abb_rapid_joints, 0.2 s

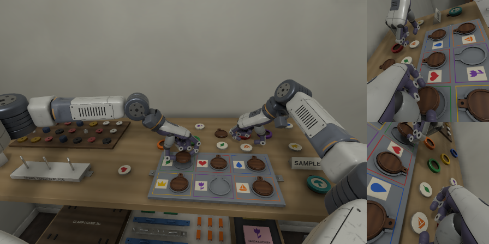R joints 81 41 -70 58 108 -77 -68, 673 -267 27, 11 -1 -99, 18 98 1, 26, tips 16 19 107, 16 75 107, 7 43 74, -10 40 66, -21 39 60. L joints 95 23 -97 88 103 -46 11, 547 -67 31, -21 -15 -97, -56 83 0, 28, tips 16 -18 107, 16 -78 108, 6 -44 67, -10 -42 59, -22 -41 54. Torso joints 567. Base. Camera 80 -226 458, 82 26 -51, 26 -96 -7
T_ROB_R: MoveAbsJ [80.9,40.9,-70.1,58.2,108.4,-77.0,-68.2], vmax, fine, tool0;
T_ROB_R: g_MoveTo 25.7;
T_ROB_R: Set_thumb [16.1,18.6,106.8];
T_ROB_R: Set_index [16.4,75.2,107.3];
T_ROB_R: Set_middle [6.5,43.4,73.8];
T_ROB_R: Set_ring [-9.7,40.0,66.0];
T_ROB_R: Set_little [-21.4,39.1,59.6];
T_ROB_L: MoveAbsJ [95.0,22.6,-97.5,88.5,102.9,-45.7,11.1], vmax, fine, tool0;
T_ROB_L: g_MoveTo 28.1;
T_ROB_L: Set_thumb [15.5,-17.9,106.7];
T_ROB_L: Set_index [16.3,-78.4,107.7];
T_ROB_L: Set_middle [6.1,-43.6,66.8];
T_ROB_L: Set_ring [-10.4,-41.6,59.3];
T_ROB_L: Set_little [-21.8,-40.8,53.9];
Set_torso [567.4];
Set_base [0.0,0.0,0.0];

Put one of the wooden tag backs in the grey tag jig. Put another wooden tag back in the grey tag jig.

T_ROB_R: MoveAbsJ [80.0,41.5,-70.0,59.4,108.2,-76.3,-68.0], vmax, fine, tool0;
T_ROB_R: g_MoveTo 25.4;
T_ROB_R: Set_thumb [16.0,18.4,106.8];
T_ROB_R: Set_middle [6.5,43.4,73.9];
T_ROB_R: Set_ring [-9.7,40.0,66.1];
T_ROB_R: Set_little [-21.1,39.2,59.7];
T_ROB_L: MoveAbsJ [94.3,22.9,-98.1,89.6,101.6,-44.6,12.0], vmax, fine, tool0;
T_ROB_L: g_MoveTo 13.2;
T_ROB_L: Set_thumb [15.4,-21.8,105.7];
T_ROB_L: Set_index [16.2,-74.6,106.9];
T_ROB_L: Set_middle [6.1,-43.6,66.7];
T_ROB_L: Set_ring [-10.6,-41.9,59.1];
T_ROB_L: Set_little [-21.4,-40.7,53.9];
